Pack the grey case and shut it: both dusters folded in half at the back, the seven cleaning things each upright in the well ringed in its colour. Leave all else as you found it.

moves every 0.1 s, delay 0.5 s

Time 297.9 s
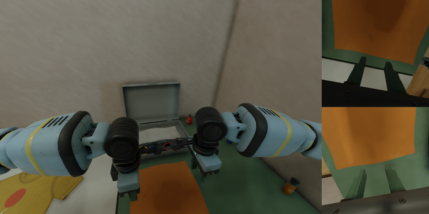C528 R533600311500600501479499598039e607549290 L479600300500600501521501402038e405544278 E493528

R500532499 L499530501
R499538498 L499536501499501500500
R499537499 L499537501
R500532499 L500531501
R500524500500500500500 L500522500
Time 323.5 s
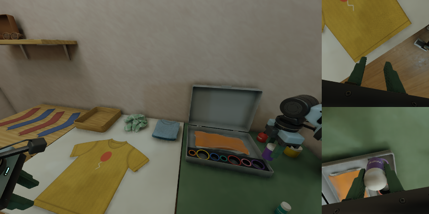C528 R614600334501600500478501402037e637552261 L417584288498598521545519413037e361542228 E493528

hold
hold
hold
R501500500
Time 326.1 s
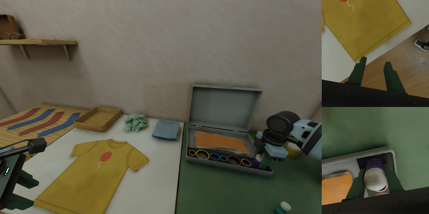C528 R609615333500600500478500403037e636557261 L417584289498598521545519413037e361542228 E493528

hold
E498500
E482504
E453510
E418517
E389522
E375525
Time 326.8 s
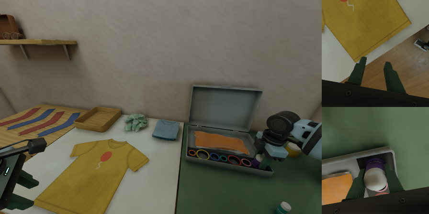C528 R609615333500600500478500403037e636557261 L417584289498598521545519413037e361542228 E493528

E378525
E398521
E432514
hold
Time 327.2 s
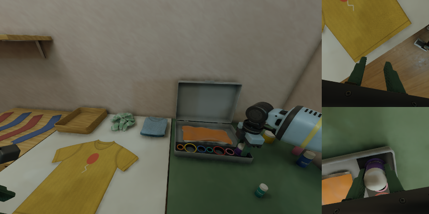C530 R590614349500600500494500400037e629556283 L408583274495598520559519421037e362541206 E484530

hold
hold
hold
hold
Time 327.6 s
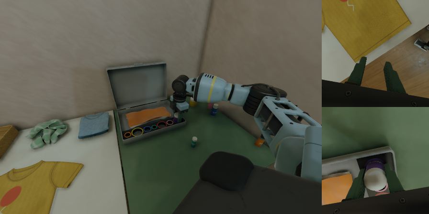C536 R517612378500600500544500410037e583553339 L396581223485598515590519461037e390539141 E454536

hold
R500500500500500500510
hold
hold
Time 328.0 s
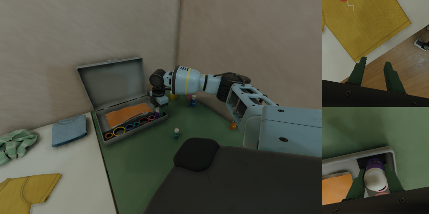C537 R499611379500600500555500416037e569553349 L397580210484598513594519472037e401538128 E447537

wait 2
R500495500
R500489500
R500478500
R501467500
R505463504501499499500
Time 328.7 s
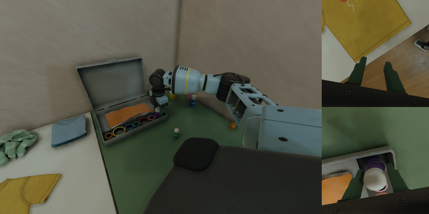C537 R499611379500600500555500416047e569553349 L397580210484598513594519472037e401538128 E447537

R512464510502498498500
R523476522505496496500
R534493533507494494503
R540503538508492492500
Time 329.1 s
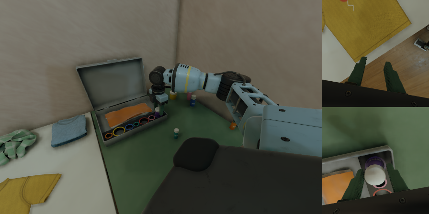C537 R499606379500600500555500416047e569551349 L397580210484598513594519472037e401538128 E447537

R542505539509492491500
R541505539509492491500
R541504539509492492500e512495497
R541504539508492491500
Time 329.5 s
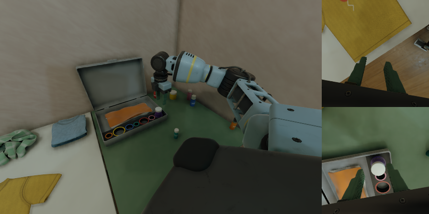C537 R504592384503600504558502418047e571548349 L397580211484598513594519472037e402538128 E447537

R541504539508492491500
R538505536508493491503
R535504534507494491500
R527503526505495493500
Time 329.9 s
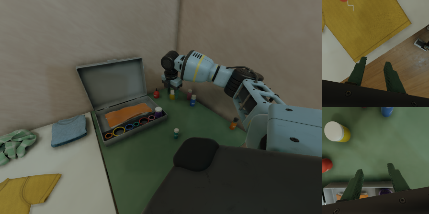C537 R522593401514598517567504426050e576547347 L397580210484598513594519472037e401538128 E447537

R517502517504496496500
R509501509
R503500503501500499500
hold
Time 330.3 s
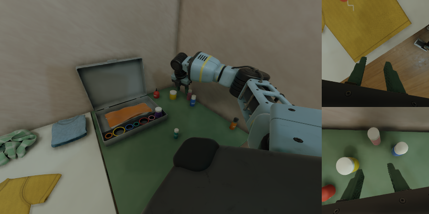C537 R540595417523592531576502435052e580547346 L397580210484598513594519472037e401538128 E447537

hold
R502500500
R504499501
R505499501
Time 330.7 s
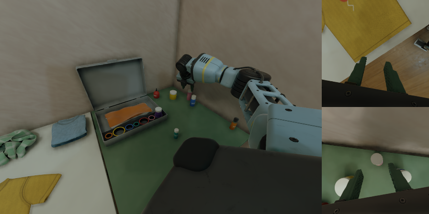C537 R548596426528589537580500440053e581547345 L397580210484598513594519472037e401538128 E447537

R505499501
hold
hold
hold
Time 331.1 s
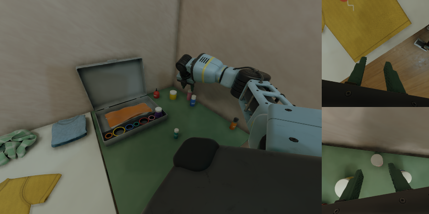C537 R549596426529588537579500439053e581547345 L397580210484598513594519472037e401538128 E447537

R501504501
R502509502
R504517505500499500500
R505523507
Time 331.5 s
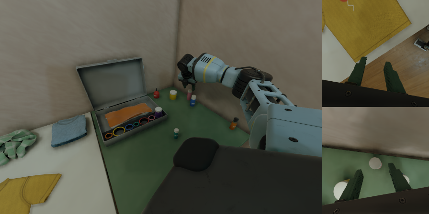C537 R551595426528588537579500439053e582547345 L397580211484598513594519472037e401538128 E447537

R506526507
R505525507
R504519505
R503512503
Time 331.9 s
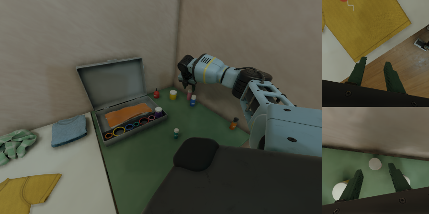C537 R551597427528588537579500439053e582548345 L397580211484598513594519472037e401538128 E447537

hold
R500502500
hold
hold
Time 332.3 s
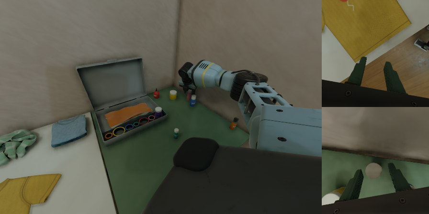C537 R553608430528588537580500440053e580550346 L397580211484598513594519472037e401538128 E447537

R500499500500500500460
R500499500500500500460
R500500500500500500460
R500500500500500500467
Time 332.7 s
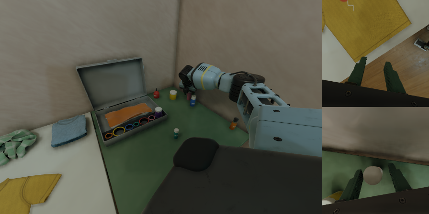C537 R554611430528588538580500440053e579551346 L397580210484598513594519472037e401538128 E447537

hold
hold
R500499500
R500494500
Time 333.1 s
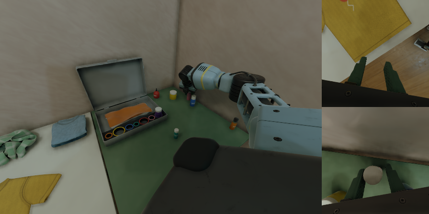C537 R554611430528588538580500440033e579551346 L397580210484598513594519472037e401538128 E447537

R500487500
R500476500
R498467498
R489465490
R480469482
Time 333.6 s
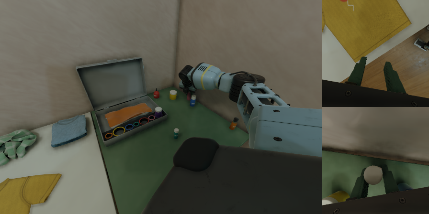C537 R554611430528588538580500440027e579551346 L397580210484598513594519472037e401538128 E447537

R471479474e500494501
R465488469e498496501
R462493467e495497502
R462495466
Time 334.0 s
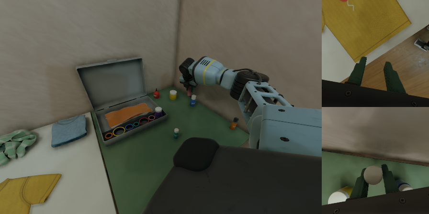C537 R553599430528588538580500440027e580549346 L397580210484598513594519472037e401538128 E447537

R462495467
R461495466
R461495466
R462495467
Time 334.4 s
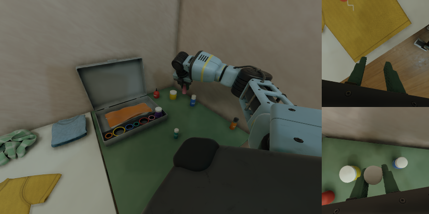C537 R540591418528588538580500440027e581546345 L397580210484598513594519472037e401538128 E447537

R462495466500501500500
R462495466e473498506
R463495466
R463495467
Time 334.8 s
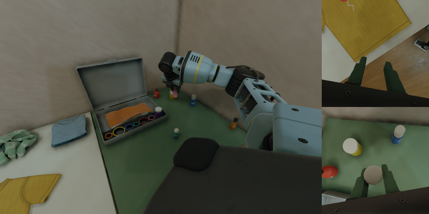C537 R523589403528588538580500440027e576546347 L397580210484598513594519472037e401538128 E447537

R464499468e470495503
R468504472e472487502
R477514481500499500500e480489501
R488523489e490497500
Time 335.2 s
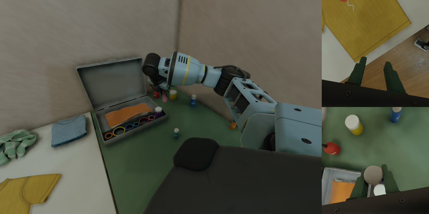C537 R506586388529588537579500439027e566547350 L397580210484598513594519472037e401538128 E447537

R495526496e496504500
R499526499e499507500
R500522500
R500514501
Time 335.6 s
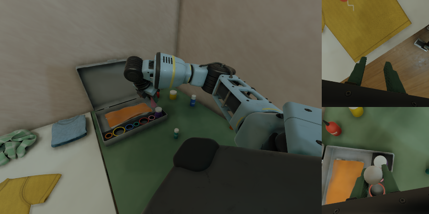C537 R492587375529588537579500439027e553544351 L397580210484598513594519472037e402538128 E447537

R500508500
R500502500
hold
hold
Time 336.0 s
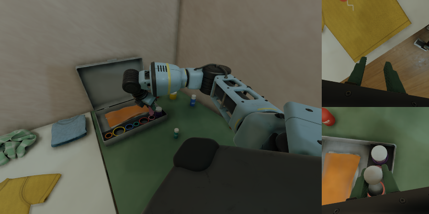C537 R490598374529588537580500440027e550545351 L397580210484598513594519472037e401538128 E447537

R500501500
R500504500
R500506500
R500506500
R500505500
R500505501
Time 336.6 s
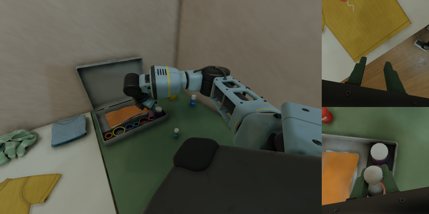C537 R490601374528588537580500440027e550546351 L397580210484598513594519472037e401538128 E447537

R500506501
R500506500
R500506500
R500506500
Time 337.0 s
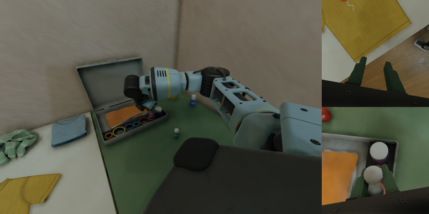C537 R490603374528588537580500440027e550547351 L397580210484598513594519472037e401538128 E447537

R500506500
R500505500
R500505500
R500506500
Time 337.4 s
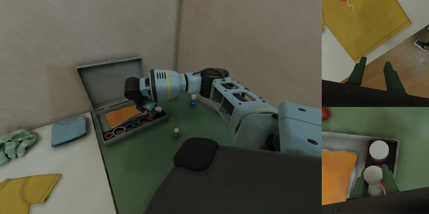C537 R490605374528588537580500440027e550548351 L397580210484598513594519472037e401538128 E447537

R500506500
R499506500
R499505500
R500500500
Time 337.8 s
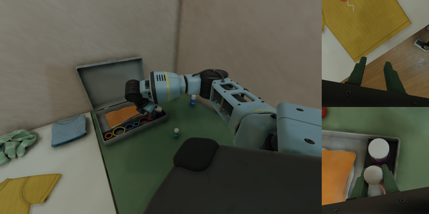C537 R490608374528588537580500440027e550549351 L397580210484598513594519472037e401538128 E447537

hold
hold
hold
hold
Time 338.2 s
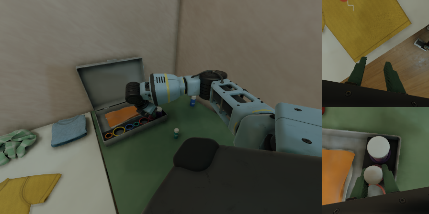C537 R490610374529588537580500440027e550550351 L397580210484598513594519472037e401538128 E447537

hold
R500500500500500500510
hold
hold
hold
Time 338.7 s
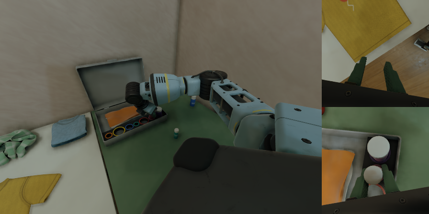C537 R490610374528588537580500440027e550550351 L397580210484598513594519472037e401538128 E447537

R500499500
R500493500
R500485500
R500475500
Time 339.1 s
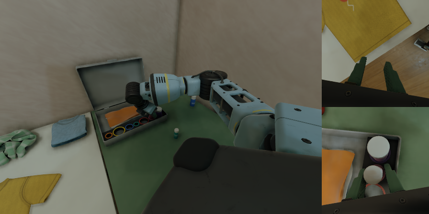C537 R490610374528588537580500440037e550550351 L397580210484598513594519472037e401538128 E447537

R500467501500500500503
R501464507499497500500
R502468515499492500504
R503483525498487500500
R504496533498484501504e515494499
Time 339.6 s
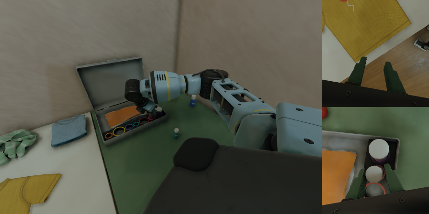C537 R490606374528588537580500440037e550549351 L397580210484598513594519472037e401538128 E447537

R504503536498482501500
R504504536498482501504
R504505535499482501500
R503503535500482501504
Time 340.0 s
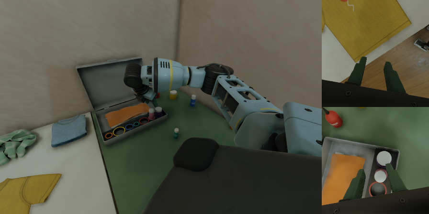C537 R490592379525589539585500447043e552545351 L397580210484598513594519472037e401538128 E447537

R503502536500481500500
R504502536500481500504
R504503535501482501500
R503504534501482501504
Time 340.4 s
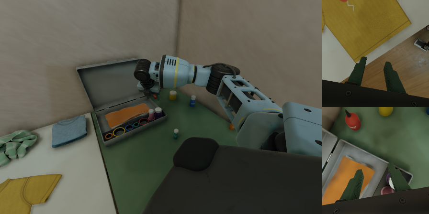C537 R492594394513591540596499471051e557545351 L397581211484598513594519472037e401538128 E447537

R503504535502482501500
R503503535503482501504
R503503531503483500500
R502502527503485500500
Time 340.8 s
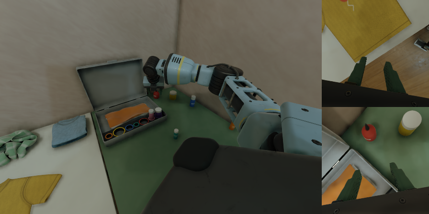C537 R494595410501591542600500498059e560545351 L397581211484598513594519472037e401538128 E447537

R501501520502489500500
R501501512501494500500
R500501505501497500500
hold
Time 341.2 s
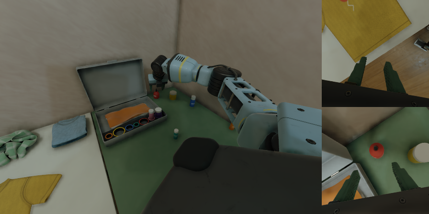C537 R495596425488589543597501525067e560547351 L397581211484598513594519472037e401538128 E447537

hold
hold
R499504502
R499510504
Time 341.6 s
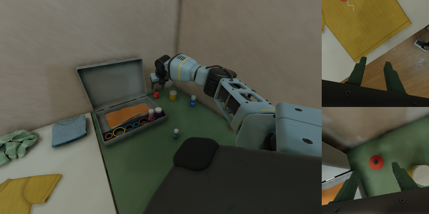C537 R496597433482588543592500538067e556548351 L397581211484598513594519472037e401538128 E447537

R497518506
R496524509
R496527510
R496526509500500501500
R497521507
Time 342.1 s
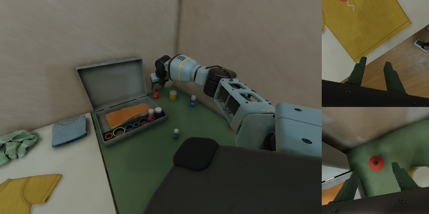C537 R496598433482588544592500539067e555548351 L397581211484598513594519472037e401538128 E447537

R498513505500501500500
hold
R500501500
R501500500
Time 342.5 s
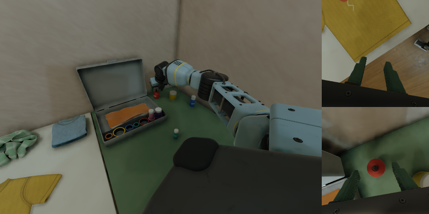C537 R494607437482588543592500539067e549552351 L397581211484598513594519472037e401538128 E447537

hold
R500500500500500500460
R500500500500500500460
R500500500500500500460
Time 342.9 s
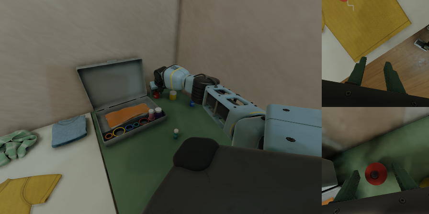C537 R493613439482588543592500538067e544555350 L397581211484598513594519472037e401538128 E447537

R500500500500500500460
R500500500500500500490
R500500500500500500490
R500499500500500500490
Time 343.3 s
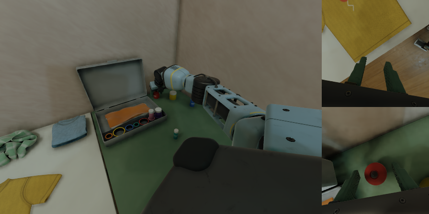C537 R493613439482588543592500538062e544555350 L397581211484598513594519472037e401538128 E447537

R500493500
R500485500
R500472499
R499462496
R496465484500504500500
